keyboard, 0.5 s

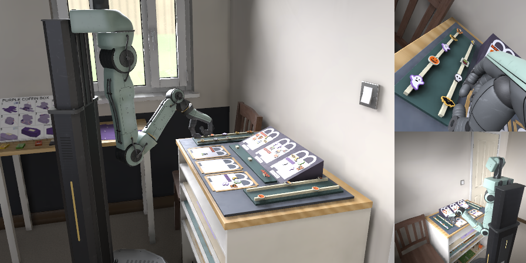R 16 570 1712, 5 100 1, 97 -5 24, 6, tips 22 38 129, 24 74 131, 8 52 90, -13 48 79. Base. Camera 619, -1 30 95, 100 2 0

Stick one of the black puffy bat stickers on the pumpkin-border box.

> a1 f4 w12
